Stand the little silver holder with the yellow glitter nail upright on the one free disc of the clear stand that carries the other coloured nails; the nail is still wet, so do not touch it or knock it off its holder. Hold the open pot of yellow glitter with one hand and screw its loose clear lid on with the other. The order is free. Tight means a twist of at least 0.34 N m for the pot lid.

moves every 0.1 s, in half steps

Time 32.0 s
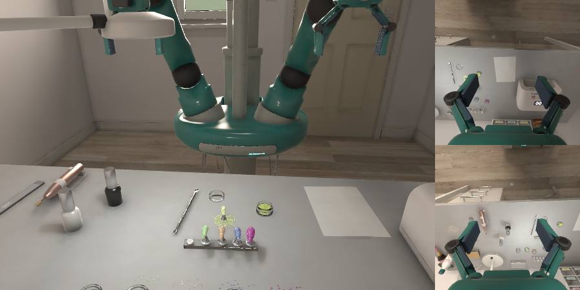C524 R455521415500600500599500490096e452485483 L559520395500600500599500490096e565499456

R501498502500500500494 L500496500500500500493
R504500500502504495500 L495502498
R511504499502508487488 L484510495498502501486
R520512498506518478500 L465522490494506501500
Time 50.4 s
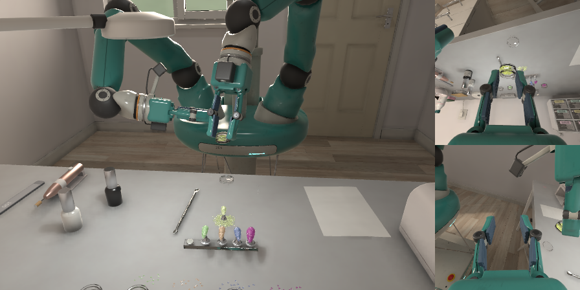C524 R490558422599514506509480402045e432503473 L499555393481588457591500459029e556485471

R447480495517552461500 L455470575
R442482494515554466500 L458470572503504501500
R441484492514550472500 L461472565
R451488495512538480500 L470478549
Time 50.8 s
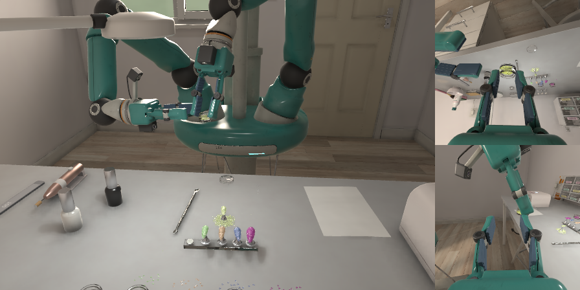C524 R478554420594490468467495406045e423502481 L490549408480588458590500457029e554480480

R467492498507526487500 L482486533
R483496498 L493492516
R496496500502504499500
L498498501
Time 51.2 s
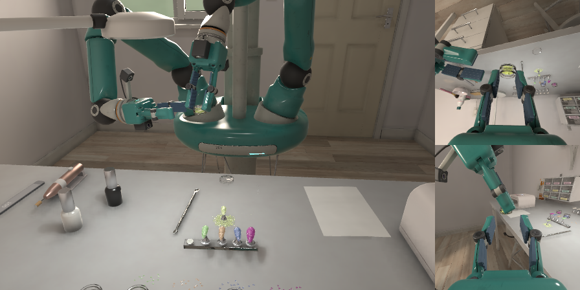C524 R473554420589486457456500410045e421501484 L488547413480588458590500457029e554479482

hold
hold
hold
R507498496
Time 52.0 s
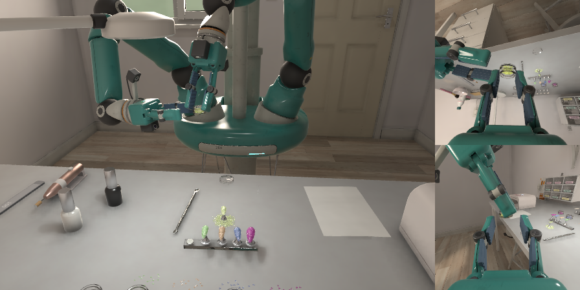C524 R478554418589486457456500410045e423501482 L487547413480588458590500457029e553479482

R535498485
R530498488
R524498489
R517496493
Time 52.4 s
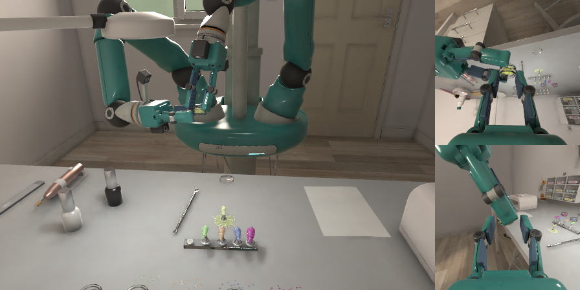C524 R485554414589486457456500410045e427501478 L487547413480588458590500457029e553479482

R510498497
R504498500
hold
hold
R500496500500500500460
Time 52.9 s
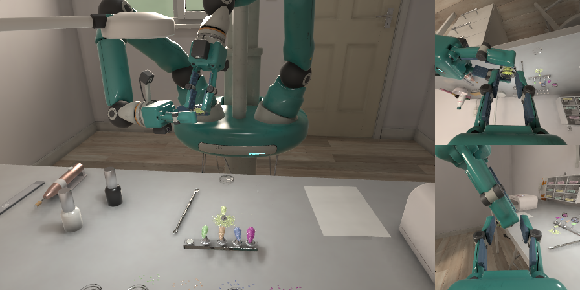C524 R487554413589486456456500410045e428501478 L487547413480588458590500457029e553479482

R500496500500500500460
R501498502500500500460
R499498503500500500460
R498498501500500500466
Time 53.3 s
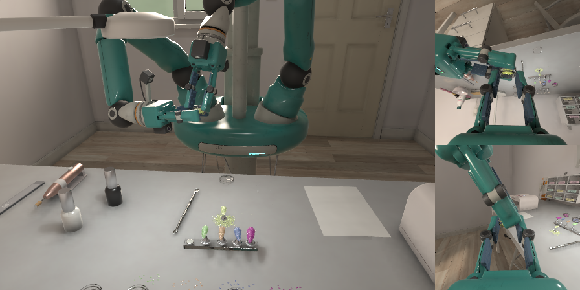C524 R487554414589486457456500410028e428501478 L487547412479588458590500457029e553479482

hold
hold
hold
hold
L502496503500502500513
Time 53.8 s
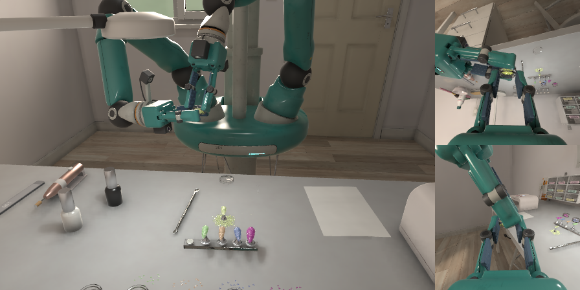C524 R487554414589486457457500410028e428501478 L487547412479588458590500457029e553479482

hold
hold
L502498503502500499500
hold
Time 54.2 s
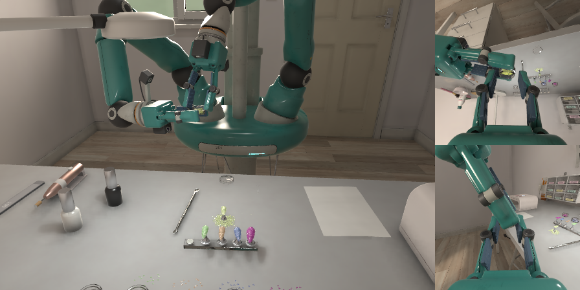C524 R487554413589486457456500410028e428501478 L488547413479588458590500457040e554479482

hold
L501494502
L502484503
L502472503500498500500
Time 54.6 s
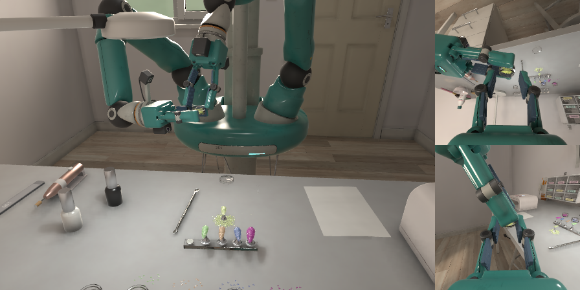C524 R487554413589486457456500410028e428501478 L488546413479588458590500457042e554479482

L504460503501494502500
L508458498505484504500
L514466488511466508500
L520480478518446513500
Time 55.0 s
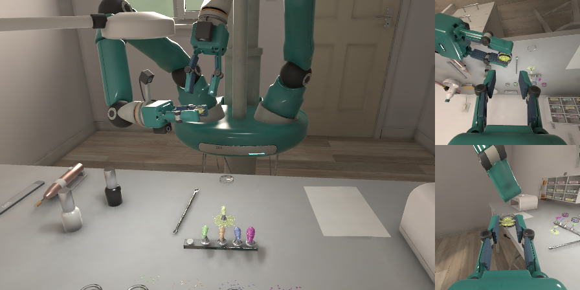C524 R487554413589486457456500410028e428501478 L490538411483590460596507474042e554479483

L525494468523430517500
L529502466524420519503
L531506469526416518500
L530506472525416516500
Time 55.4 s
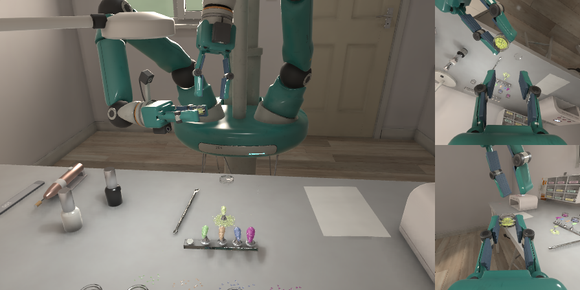C524 R487554413589486457456500410028e428501478 L496539404492595470592519535045e550483476

L531506474522416515500
L531506478521414513500
L533506481522414511500
L532508484521414509500
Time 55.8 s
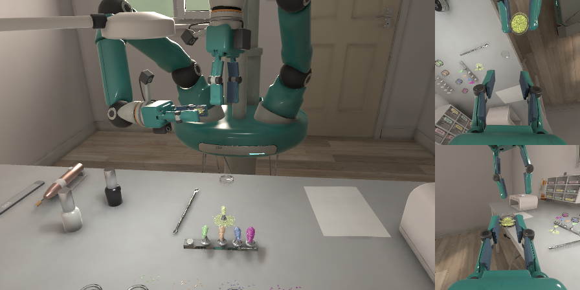C524 R487554413589486457456500410028e428501478 L503541399498599484550515585045e547490468

L532508487520414507500
L530512488519414505500
L520522487516418505500
L508540482513426502500
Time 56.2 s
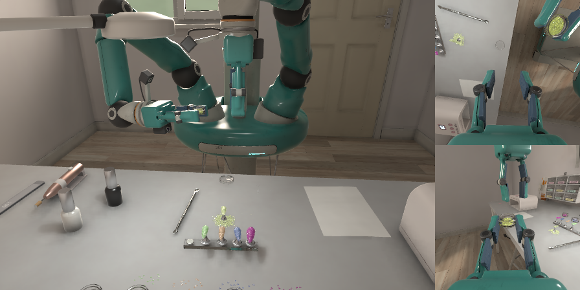C524 R487554413589486457456500410028e428501478 L508545396500600497490503599045e545499460

L494562476507434501500
L482582471504442500500
L477590471501448502500
L477582476500456500500
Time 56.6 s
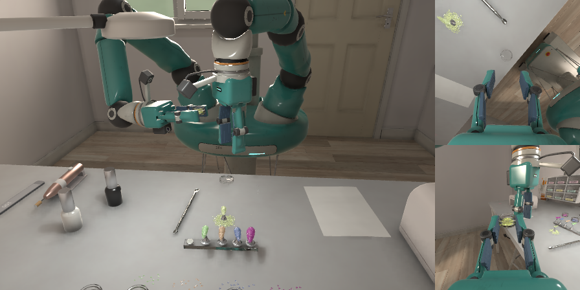C524 R487554413589486457456501410028e428501478 L505561391500600500454500589045e541510453

L484558484498470501500
L490536490498482501500
hold
hold
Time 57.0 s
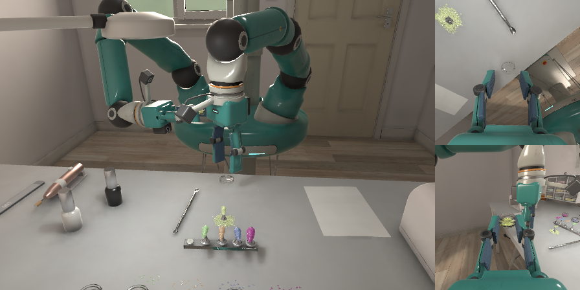C524 R487554413589486457456500410028e428501478 L503570388500600500440500580045e538515451

hold
hold
L499484507500514500500
L498470517502534499500
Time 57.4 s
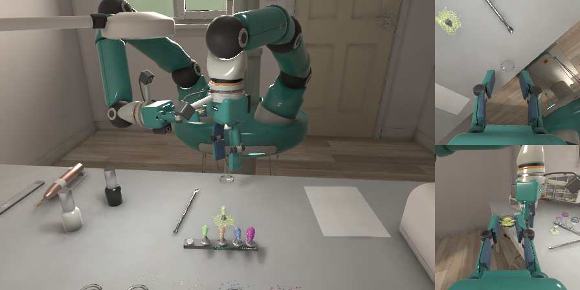C524 R487554413589486457456501410028e428501478 L503568389500600500447500585045e539514451

L497446531502560499500
L497428540502580499500
L499414547500594500500
L498414549500598500500
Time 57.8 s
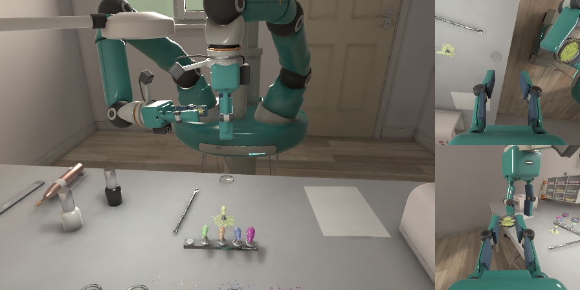C524 R487554413589486457456500410028e428502478 L502553398501600500505500600045e540505457

L494422547500600500500
L488436541501602502500
L480456534503602501500
L473472529500602500500
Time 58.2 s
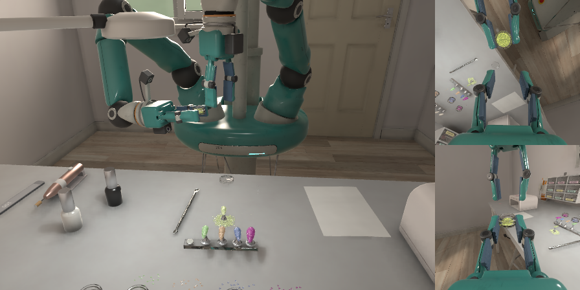C524 R487554413589486457456500410028e428502478 L500542405500600500565500576045e541497463

L468486525500602500500
L466492521500602500500
L465494520502602499500
L466494521500600500500
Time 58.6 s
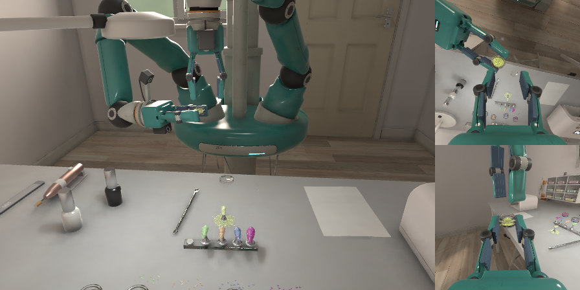C524 R487554413589486457456500410028e428501478 L492540410500600500600500501045e536498465

L471502518500586500500
L477510515500570500500
L484522509500544500500
L494530506500522500500
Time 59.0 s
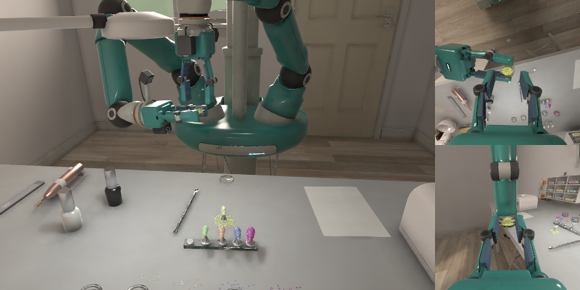C524 R487554413589486457456500410028e428501478 L487544413500600500591500458045e534497466

L499528503
L500522500
L500514500
L501508502
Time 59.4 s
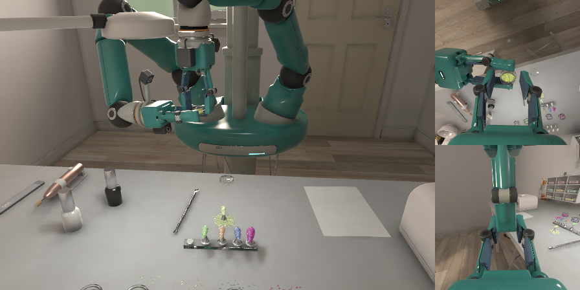C524 R487554413589486457456500410028e428501478 L487549413500600500590500457045e535497466

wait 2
L500496500
hold
L500498500500502500474
hold
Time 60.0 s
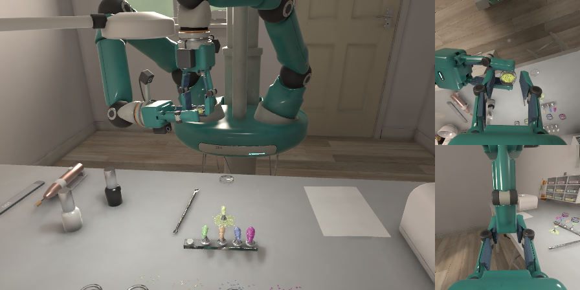C524 R487554413589486457456500410028e428501478 L487549413500600500590500456045e535497466

hold
hold
hold
L499496503
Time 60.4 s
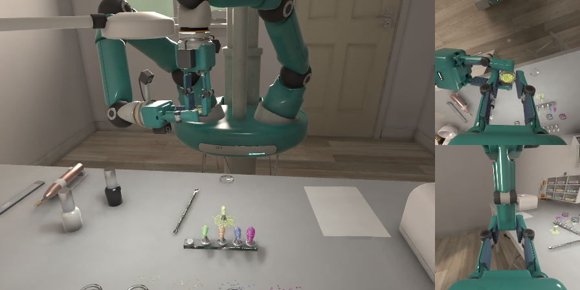C524 R487554413589486457456500410028e428501478 L487549413500600500590500456029e535497466

hold
hold
R502498499498500501510
R502498499498500501509
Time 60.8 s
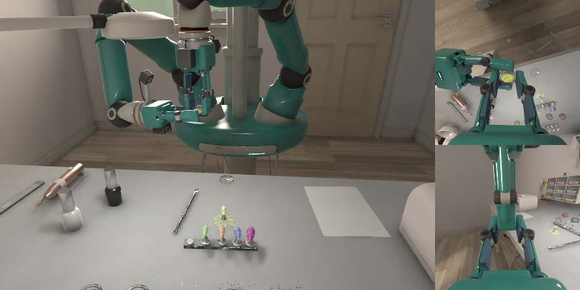C524 R487554413589486457456500410030e428502478 L487549413500600500590500456029e535497466

R503498501500500500500
R501496502
hold
hold
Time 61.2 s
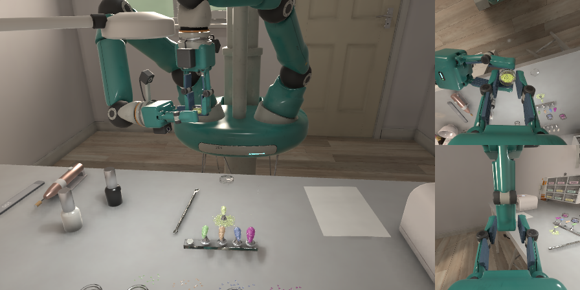C524 R487554413589486457456500410037e428501478 L487549413500600500590500456029e535497466

L501496502
L501494502
L500492500
L500492500
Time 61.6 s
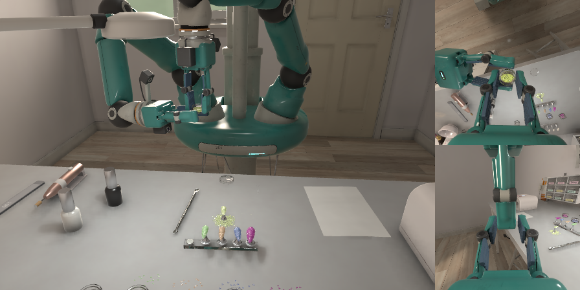C524 R487554413589486457456500410037e428501478 L487548413500600500590500456029e535497466

L500494500
hold
R500498500500500500463 L499496503
hold
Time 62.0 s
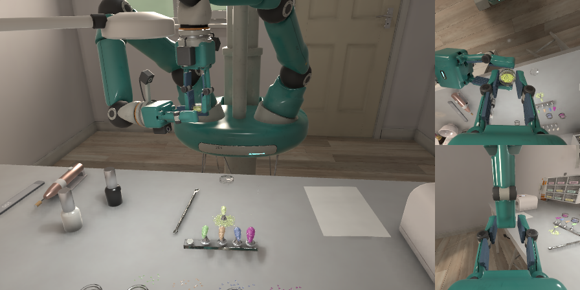C524 R487554413589486457456500410033e428501478 L487548413500600500590500456029e535497466

hold
hold
hold
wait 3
L501498502500500500513
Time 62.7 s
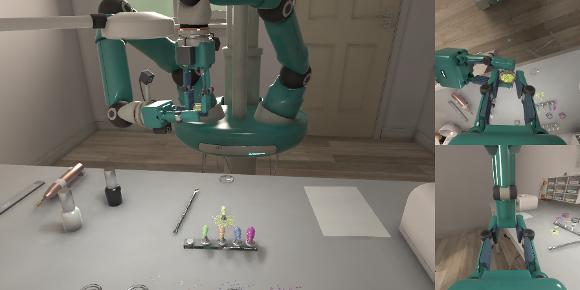C524 R487554413589486457456500410028e428502478 L487548413500600500590500456029e535497466

hold
hold
hold
hold
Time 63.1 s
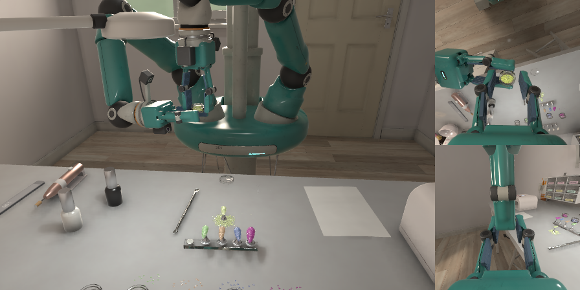C524 R487554413589486457456500410028e428502478 L487548413500600500590500456042e535497466

hold
L500492500
L500484500
L502474499500494500500
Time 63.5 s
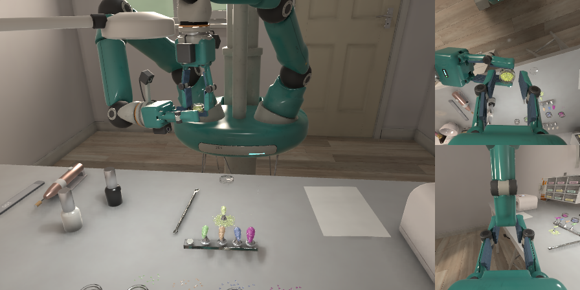C524 R487554413589486457456500410028e428502478 L487546413500600500590500456042e535497466

L506466499500482500500
L511468496500462500500
L519480489500440500500
L525492484500422500503
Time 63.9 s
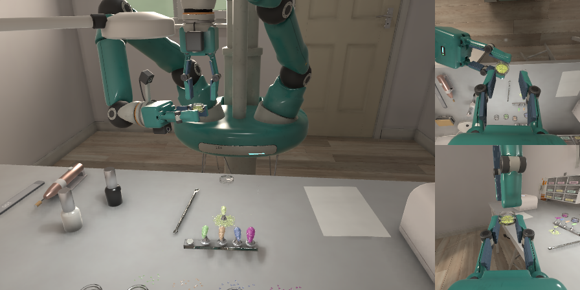C524 R487554413589486457456500410028e428502478 L490541411500600500599500489042e535498465

L530498481500410500500
L531500482500404500500
L531502482500404500500
L530504481500404500500
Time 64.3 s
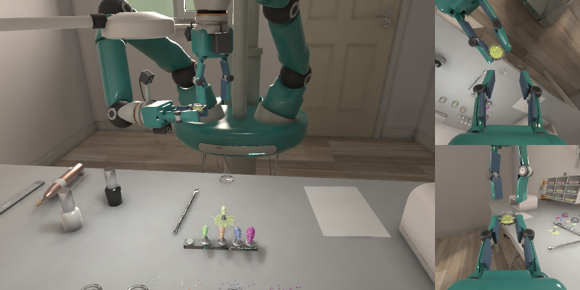C524 R487554413589486457456500410028e428502478 L496542407500600500587500549045e538497464

L529508479500402500500
L525518475499402498500
L517538470499404498500
L511558462500404500500
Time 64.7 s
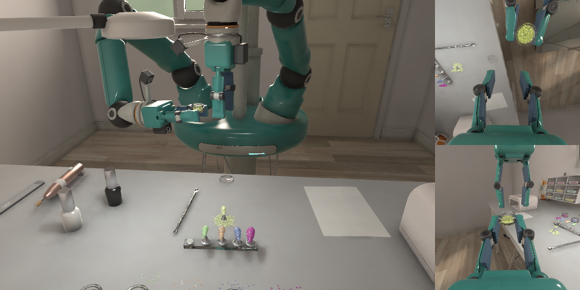C524 R487554413589486457456500410028e428502478 L502548401501600500525499597045e541500460

L506572458500404500500
L503578457499406498500
L502576458497410499500
L503564464498424501500
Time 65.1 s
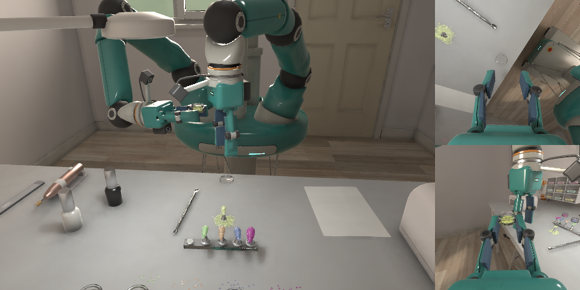C524 R487554413589486457456500410028e428502478 L502563392501600501465500594045e539510453

L502544476498446501500
L501526486498468501500
R499496503 L500508496498486501500
hold
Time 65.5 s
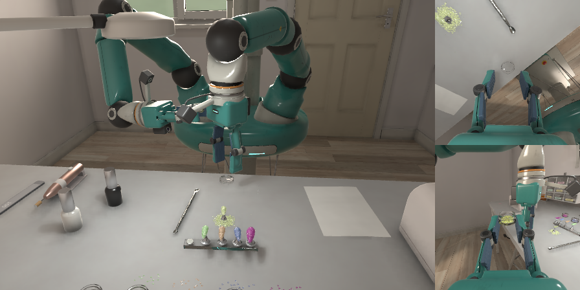C524 R487554413589486457456500410028e428502478 L503571388500600500440500580045e539515451

hold
L500496500
hold
hold
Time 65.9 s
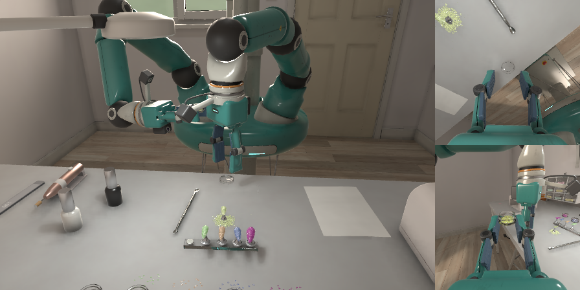C524 R487554413589486457456500410028e428501478 L503570388500600500441500580045e539515451

L501504502500500500496
L499512503500500500495
L501520502
L500526500
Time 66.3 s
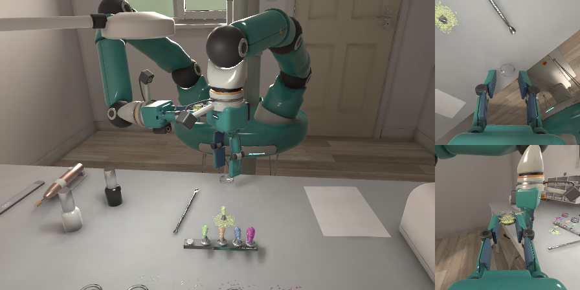C524 R487554413589486457456500410028e428501478 L503574389500600500441500580040e539515451

L500528500
L499524503
L501514502
L501506502
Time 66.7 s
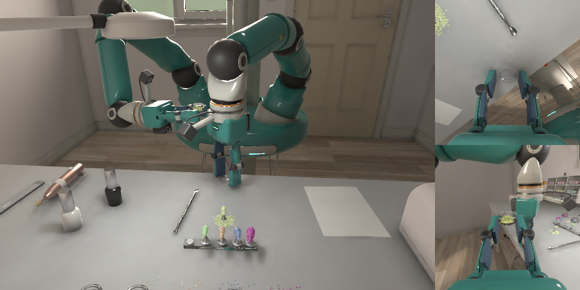C524 R487554413589486457456500410028e428501478 L503579389500600500441500580040e540516450

hold
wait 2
L500496500500500500460
hold
hold
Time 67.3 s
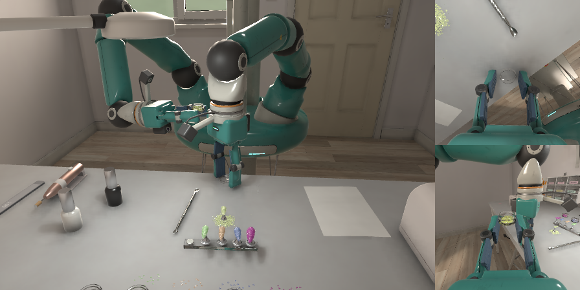C524 R487554413589486457456500410028e428501478 L503579388500600500441500580039e540516450

hold
hold
hold
hold
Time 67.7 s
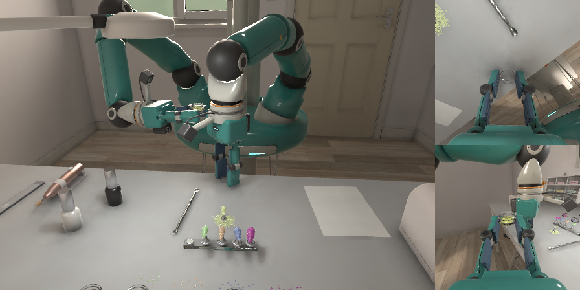C524 R487554413589486457456500410028e428501478 L503579388500600500441500580029e540516450

hold
L501482506500502500500
L503464510499506498500
L507438517497512499500
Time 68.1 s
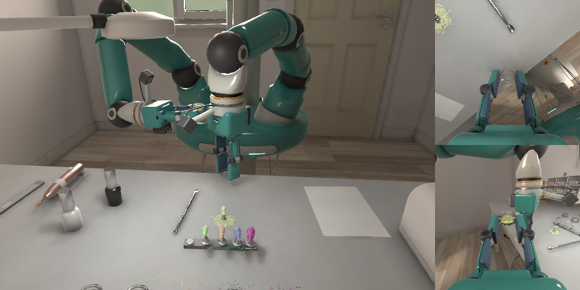C524 R487554413589486457456500410028e428501478 L503574390501600500443501582029e540514451

L510416522500516500500
L513400527500520500500
L511398528500522500500
L506402531503522501500
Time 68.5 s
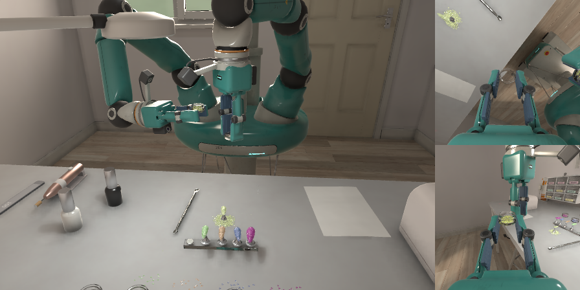C524 R487554413589486457456500410028e428502478 L506554395500600499456501590029e543504456

L498412533503524505500
L479432539504528511500
L459450546505534518500
L443470550508536523500
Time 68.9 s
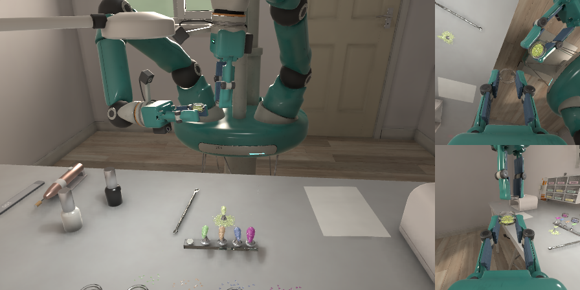C524 R487554413589486457456500410028e428501478 L501542403492600502474496597029e543498461

L437484551508536527500
L448496543507530526500
L462504530505522522500
L478514517506512515500
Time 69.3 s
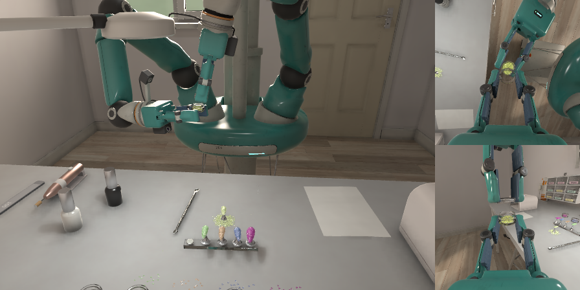C524 R487554413589486457456500410028e428501478 L489541412475596512499488599029e544495464

L490520508505502509500
L497518504502496503500
L499512503503492501500
L498506501503486498500
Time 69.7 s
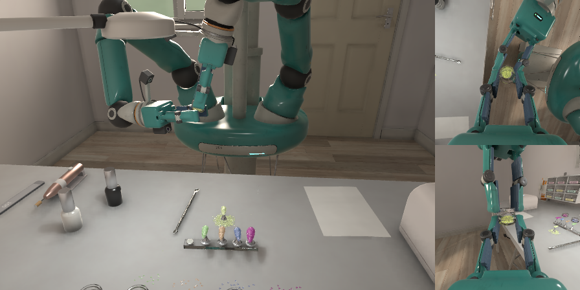C524 R487554413589486457456500410028e428502478 L489544412472595513496485599029e546494464

L497506502507478496500
L496504505506474494500
L494502506505474493500
L494502506501474486500
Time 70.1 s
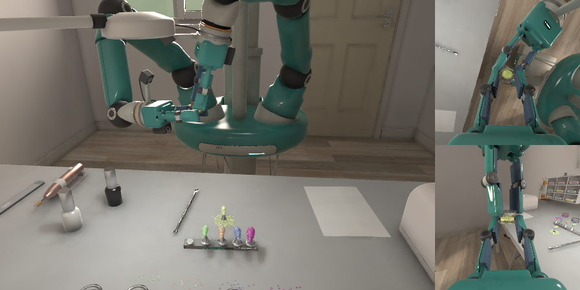C524 R487554413589486457456500410028e427502478 L488545413474596511477482596029e545494464

L494502506499472478500
L494502506494472473500
L496502505492472470500
L497500504493472474500
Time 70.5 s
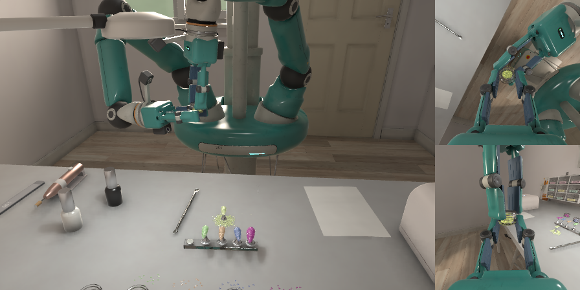C524 R487554414590486458458500409028e427502477 L487545413492600503457494590029e539496465

L499500503493476479500
L501500502495484487500
L503502501496490493500
hold
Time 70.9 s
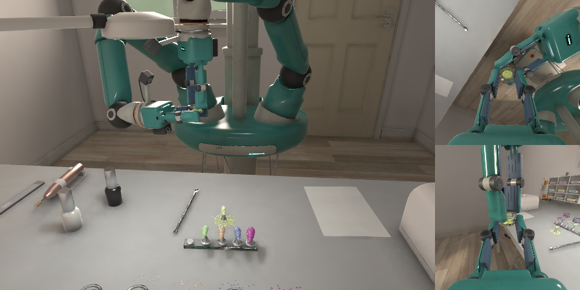C524 R487554413590486458458500409028e428502477 L487545413500600499450500586029e535497466

hold
hold
hold
hold
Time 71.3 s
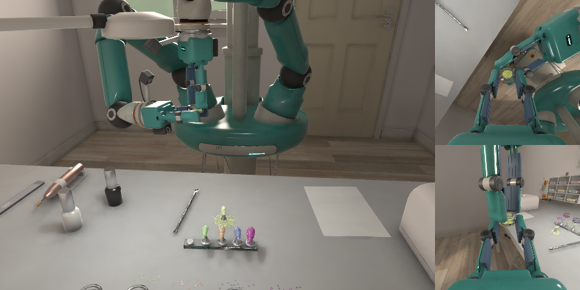C524 R487554413590486458458500409028e428502477 L487545413499600499450500586029e535496466

L503502501501542497500
L503502501501588497500
L503502501499608498500
L503502501499612498500
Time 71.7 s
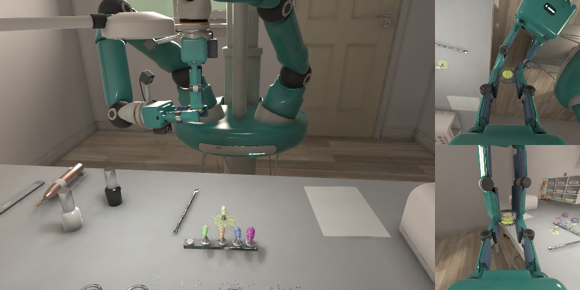C524 R487554413589486457456500410028e428502478 L487545413499600499508501600029e535497466

L503502501501612497500
L502502499501612497500
L502502499499612498500
L501502502499612498500
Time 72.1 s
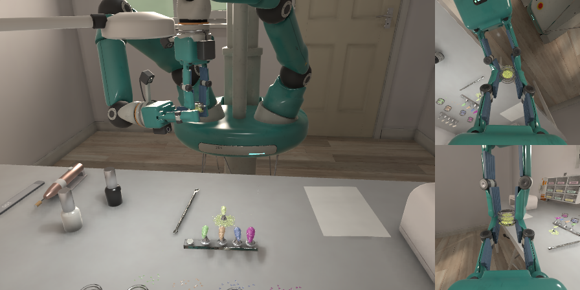C524 R487554413589486457456499410028e428502478 L487545413500600500579500562029e534497466

L501502502499612498500
L501502502499612498500
L501502502500612500500
L501502502502612499500
